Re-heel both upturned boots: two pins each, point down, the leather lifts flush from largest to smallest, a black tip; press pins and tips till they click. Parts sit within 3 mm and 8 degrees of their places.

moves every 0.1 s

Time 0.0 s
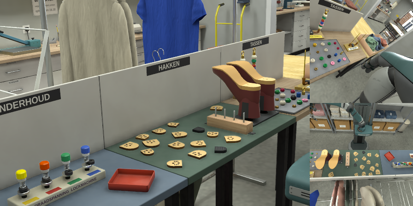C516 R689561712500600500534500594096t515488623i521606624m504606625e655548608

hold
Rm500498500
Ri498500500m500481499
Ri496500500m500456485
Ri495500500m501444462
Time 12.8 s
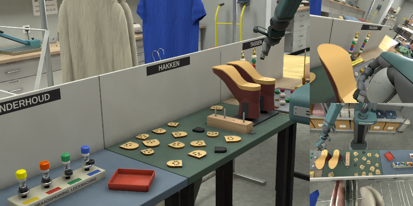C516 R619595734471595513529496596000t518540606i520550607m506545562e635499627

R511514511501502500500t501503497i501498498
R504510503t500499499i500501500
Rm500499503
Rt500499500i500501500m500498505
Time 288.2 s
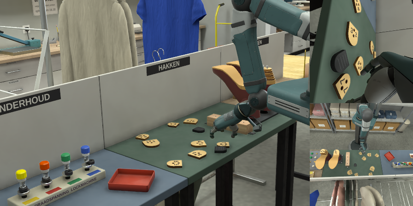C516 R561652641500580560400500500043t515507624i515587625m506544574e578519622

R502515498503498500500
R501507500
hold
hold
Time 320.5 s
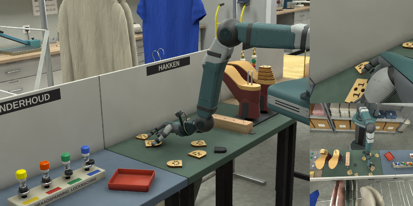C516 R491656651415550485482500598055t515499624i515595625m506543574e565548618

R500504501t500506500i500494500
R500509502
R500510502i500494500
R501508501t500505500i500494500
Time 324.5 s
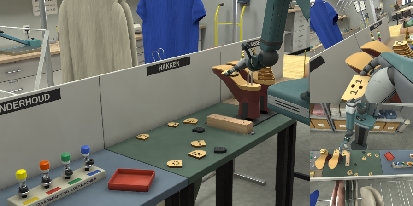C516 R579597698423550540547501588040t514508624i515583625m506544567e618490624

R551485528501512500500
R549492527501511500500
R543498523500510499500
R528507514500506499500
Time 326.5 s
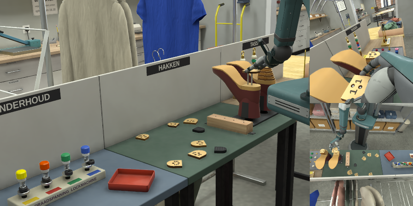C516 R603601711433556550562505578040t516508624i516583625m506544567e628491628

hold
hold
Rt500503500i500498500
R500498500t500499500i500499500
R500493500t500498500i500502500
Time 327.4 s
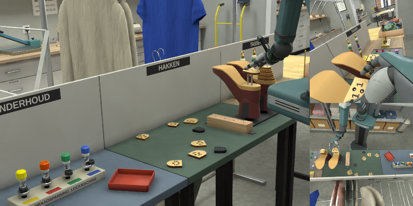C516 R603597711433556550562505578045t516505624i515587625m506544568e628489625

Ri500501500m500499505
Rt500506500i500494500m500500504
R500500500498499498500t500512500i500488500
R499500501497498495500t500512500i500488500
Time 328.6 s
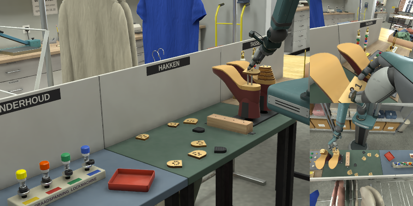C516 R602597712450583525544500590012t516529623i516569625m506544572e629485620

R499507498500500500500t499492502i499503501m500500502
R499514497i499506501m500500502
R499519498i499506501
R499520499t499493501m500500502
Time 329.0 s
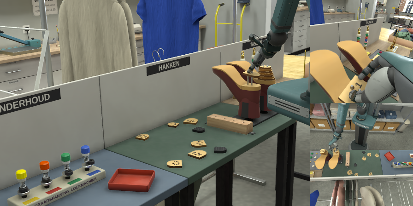C516 R602602712450583525544500590018t516526624i515573625m506544573e628487623

R499521500t498493500i499502500
R499521499i499501500
R500520499t498493500i499500500
R500519499t498498500i500499500
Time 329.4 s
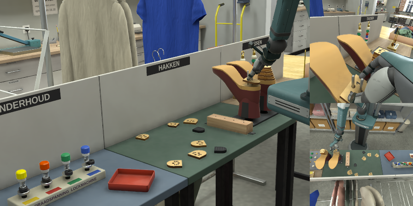C516 R602609712450583525544500590024t516520624i514576626m506544574e627491628

R500517499t499506500i501493499m500500499
R500513499t500513498i502487498m500500497
R500508499t501519496i503480496
Rt499518496i503479496m500500497
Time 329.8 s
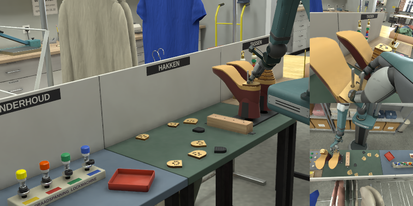C516 R603613712450583525544499590016t518529623i515575626m506544572e627494631

Rt499509498i502482496m500500497
R498506498t499500500i501487497m500500497
R497505497t498496501i500491498
R497503497t497489503i499498500m500499500
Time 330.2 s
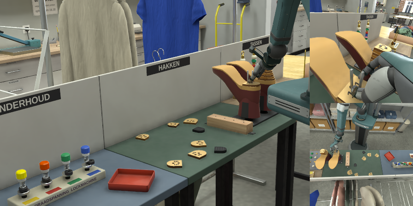C516 R603613712450583526544499590008t518535621i516573625m506544569e627494631

R497499497t497476504i499510501m500500503
R497490497t497468502i499519500m500500505
R498479499t497470500i500520499
R499466500t499483499i500512499m500500503
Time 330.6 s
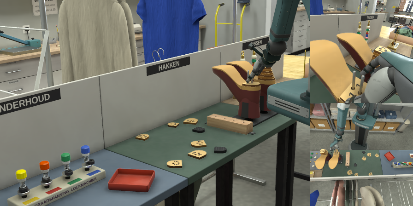C516 R602609711450583525544500590045t515506625i515589626m506543573e627491627

R498459500499498498500t500494500
R488466501497491492500
R477477504495483486500
R471486506495479483500
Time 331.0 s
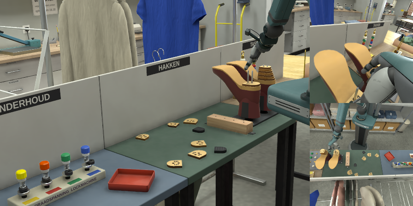C516 R598595712457589515531499595053t515500625i515593625m506543574e628484618

R469491505496477483500
R468493503498476483500
R467494503499475484500
R467494503501475484500
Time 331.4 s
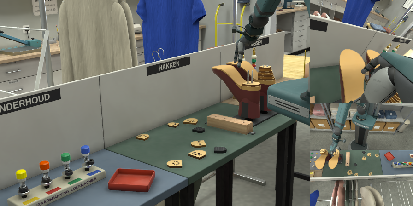C516 R586592713479598499496500600053t515500625i515593625m506543574e623486619

R467494502503474485500
R467496501504474486500
R467499501505474486500
R467505501507474487500
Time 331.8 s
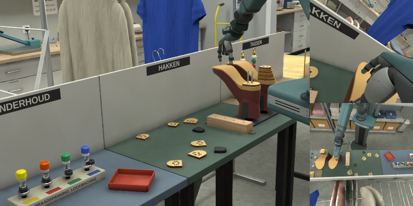C516 R573590714502600501458500591053t515500625i515593625m506543574e617489622

R467512501508474488500
R468529500509475488500
R468545500510476489500
R468554500511478491500
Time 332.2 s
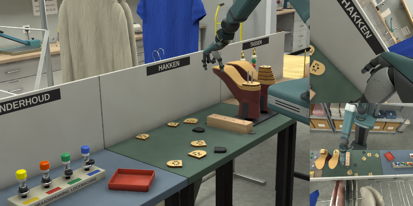C516 R560602716517597517427501569053t515500625i515593625m506543574e608497627

R469556499511480493500
R470557499511482494500
R470558499512482494500
R470559499513483494500
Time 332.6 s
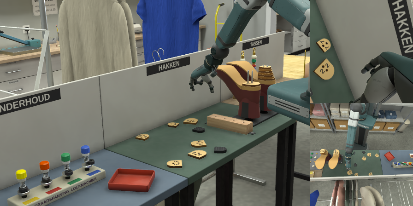C516 R547626717520590538411501545053t515500625i515593625m506543574e597513635

R472558499514484495500
R475554498513486497500
R481549499511490498500
R489536499507494499500
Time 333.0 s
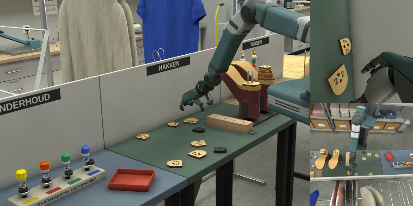C516 R536649717516580558403500526053t515500625i515593625m506543574e588534640

R496523499
R499510499
R499503499
hold
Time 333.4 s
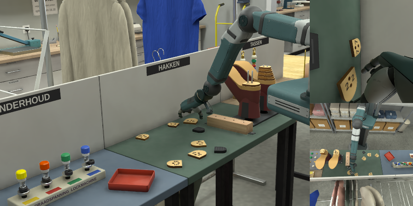C516 R535655717515579560403500524053t515500625i515593625m506543574e587539641

R500500500
R501501500t500504500i500494500
R501504500
R501508500i500494500
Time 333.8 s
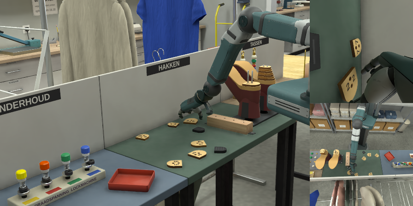C516 R535656717515579560403500524048t515503625i515589625m506543574e587540641

R501509500t500504500i500494500
R501508500i500494500
R500504500t500504500i500494500
R500501500t500503500i500494500
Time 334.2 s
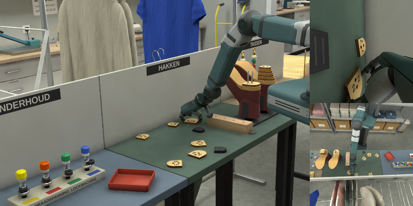C516 R535659717515579560403500524041t515506625i515582625m506543574e587543642

Rt500503500i500495500
Rt500499500i500499500
Rt501503500i501497500m500500499
Rm500500497
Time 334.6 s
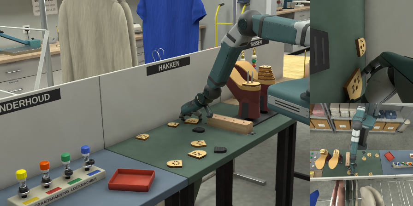C516 R535659717515579560403500524040t515507625i515580625m506543574e587543642

Rt501504500
Ri500496500m500500497
R500500501497502501500m500500497
R499499502493505502500t501504500
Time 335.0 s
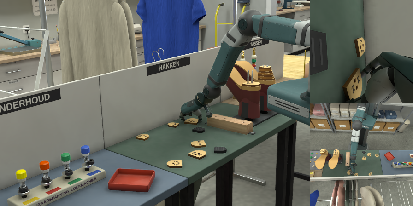C516 R535659717515581557404500526039t515507624i515579625m506543570e587543642

R499498502488510504500t501504500m500500498
R500498503484514506500
R500498504482517507500
R500498504483519508500
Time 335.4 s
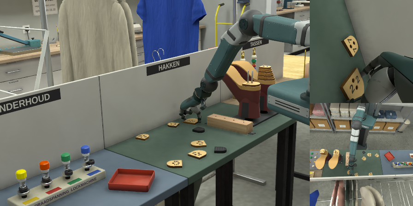C516 R535659718517593533412500547039t515507624i515579625m507543569e588542642

R500499503484521510500
R501499503485522511500
R502499503487523511500
R502500503488523512500
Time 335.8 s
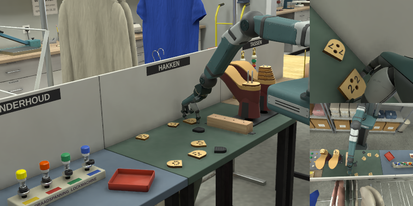C516 R536658718508599508432500574039t515507624i515579625m507543569e589544644

R502500502489523513500
R503500502491523514500
R503500501492523515500
R503500501493523515500
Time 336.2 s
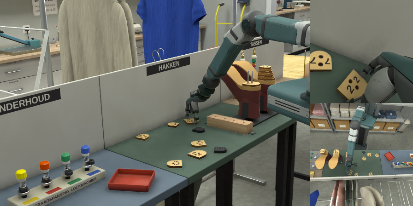C516 R536658718486599495462500592039t515507624i515579625m507543569e591544645

R503501500494522516500
R504501500496521517500
R504501500497521519500
R504501499498520520500
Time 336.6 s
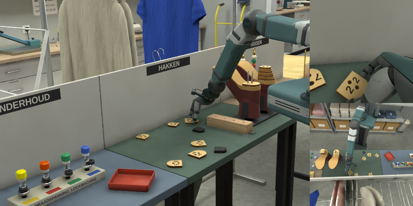C516 R536658718463593496489500599039t515508624i515579625m507543569e592543645

R504502498499518521500
R503503498500517521500
R503503498501513519500
R503503498502510516500
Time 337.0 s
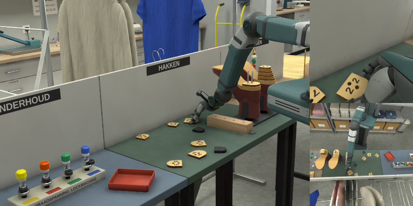C516 R537659718435576510516500599039t515508624i515579625m507543569e593545646

R502502499502506512500
R500501500502503507500
R500501500
hold
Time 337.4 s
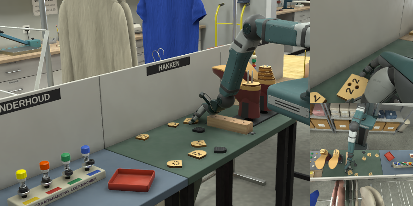C516 R537659718429569515520500598039t516508624i515579625m507543569e592547646

R500500500500500500500
hold
Rt499503500i500497500
R500499500t500501500i500499500
R500498500t500499500i500501500
R500493500t500497500i500503500
R499489500500500501500t500495500i500505500
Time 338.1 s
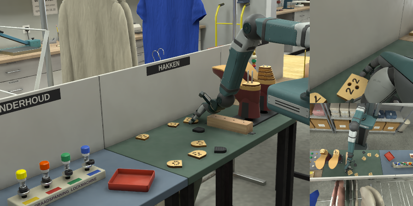C516 R537658718429569515520500598041t515506624i515581625m507543569e593546646

R497492501500501502500t500490500i500513500m500500503
R495496502500501503500t500495500i500511500m500500504
R496499501t500498500m500500504
Rt500502500m500500503
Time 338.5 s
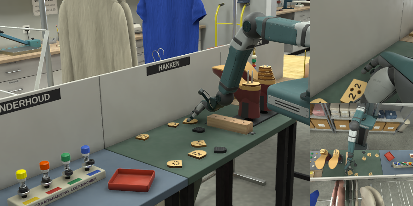C516 R535655719427567516521500598054t515499625i515593626m506543572e592545646

hold
hold
R498504500t500504500i500496500
R497508499t500504500
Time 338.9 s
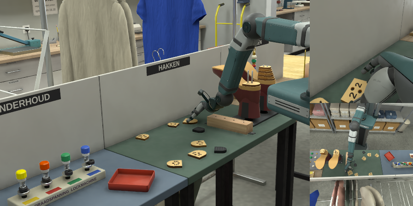C516 R535656718427567516521500598052t515501625i515592626m506543574e592546646

R497509499t500504500i500496500
R499508499501500500500t500504500i500496500
R500505500t500504500i500496500
R500502500500500500500t500504500i500496500
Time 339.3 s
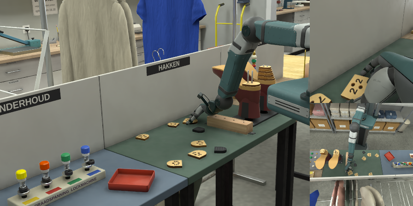C516 R534659718427567516521500598043t516506625i515586626m506543574e591549646

Rt499504500i500496500
Rt499504500i500496500
Ri500495500
Rt500499500i500495500
Rt500499500i500499500
Rt499504500i500497500m500500499
Rm500500497
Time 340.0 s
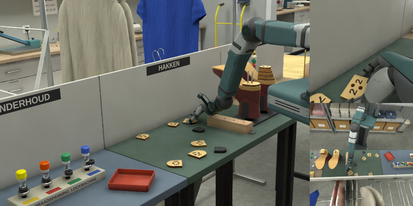C516 R534659718427567515521500598039t516509625i515582626m506543573e591549646

Rt499506500i500497500
Ri500496500m500500497
R501500500m500500497
Rm500500497
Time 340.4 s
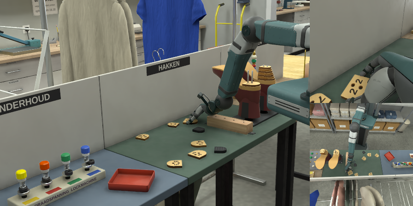C516 R534659718427567515521500598038t516510625i515582626m507543569e591549646

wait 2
R500499500
hold
R500499501
R500497501
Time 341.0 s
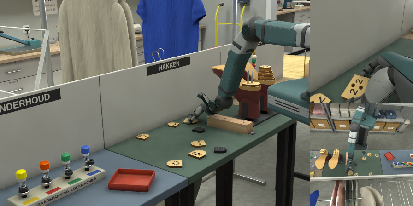C516 R534659718427567515521500598038t515510625i515582626m507543568e592549646

R500488500
R501477499t501505500m500501499
R503462500
R505450500500501500500
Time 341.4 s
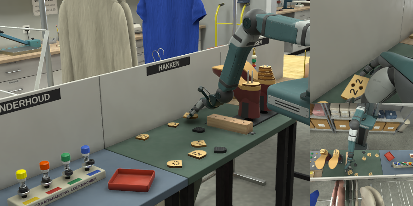C516 R535649718427567516521500598038t515510625i515582626m507544567e593540645

R508443499
R511440498500501500500
R512439498500501500500
R513440498500502500500
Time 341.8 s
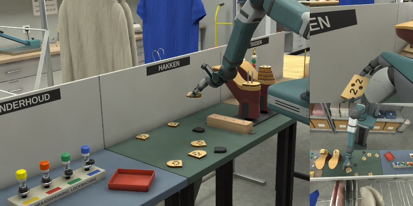C516 R539627718427567517523500597038t515510625i515582626m507544567e598517639

R516441498499502500500
R521442497499503500500
R529447496500504500500
R537453496500505500500
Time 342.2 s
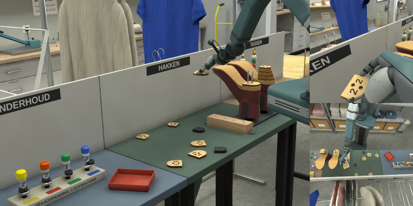C516 R549599716428567521528500596038t515510625i515582626m507544567e608498628

R546465495500507500500
R554477495500508500500
R559489495500509500500
R561498494500510499500
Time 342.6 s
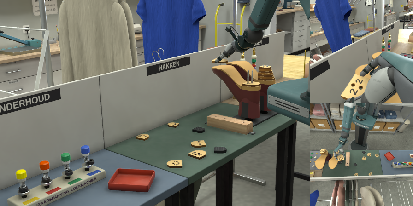C516 R571588714431566529539500592038t515510625i515582626m507544567e619487620

R562502494500511500500
R560504494500511500500
R553510495499510499500
R543516497499508499500
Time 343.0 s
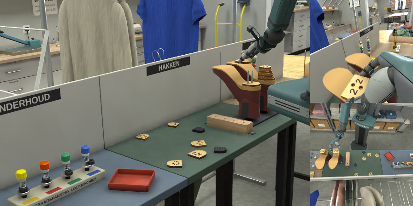C516 R596590711436567539552500585038t515510625i515582626m507544567e627484617

R526519499500505500500
R511518500
R503511500
hold
